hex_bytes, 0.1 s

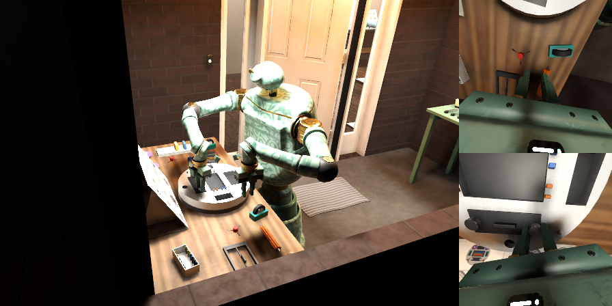R -111 924 1335, 0 100 0, 63 0 -78, 24. L 98 844 1181, 0 100 0, 93 0 37, 24. Base. Camera 1022, 1 49 87, 100 -3 0

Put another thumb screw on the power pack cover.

8067F6817800800800DB8800800800800800800C88800800800
